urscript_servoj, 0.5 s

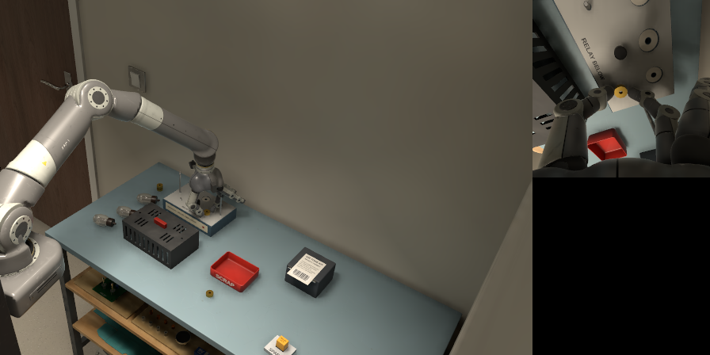R joints -3 61 -37 78 26 59 -24, 687 -236 78, 5 -4 -100, 81 -59 7, 23, tips 0 -24 176, 30 122 160, 0 21 178, -30 123 158. Torso joints 874. Base. Camera -629 -861 1272, 77 25 -58, 37 -93 9
servoj([-0.0465, 1.0662, -0.6519, 1.3678, 0.4465, 1.0308, -0.4258])
rq_move(217)
set_thumb([0.000, -0.024, 0.176])
set_index([0.030, 0.122, 0.160])
set_middle([0.000, 0.021, 0.178])
set_ring([-0.030, 0.123, 0.158])
set_torso([0.874])
set_base([0.000, 0.000, 0.0000])

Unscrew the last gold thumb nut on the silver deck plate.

servoj([0.0344, 1.0240, -0.5283, 1.3746, 0.3675, 0.9776, -0.7698])
rq_move(250)
set_thumb([0.000, -0.014, 0.173])
set_index([0.030, 0.110, 0.169])
set_middle([0.000, 0.007, 0.173])
set_ring([-0.030, 0.110, 0.169])
set_base([0.000, 0.000, -0.0002])
